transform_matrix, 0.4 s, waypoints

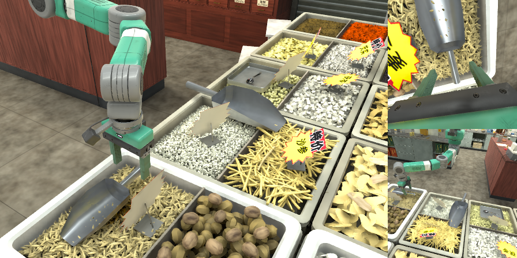R 561 -300 72, -7 3 -100, -100 3 7, 75. Base. Camera 1013 -739 596, -44 70 -57, 85 53 0
matrix: -0.028 -0.997 -0.069 0.561 -0.999 0.026 0.033 -0.300 -0.031 0.070 -0.997 0.072; gripper: 0.075
base: 0.000 0.000 0.000

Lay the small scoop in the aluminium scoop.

matrix: -0.028 -0.997 -0.068 0.560 -0.999 0.025 0.041 -0.301 -0.039 0.069 -0.997 0.047; gripper: 0.045
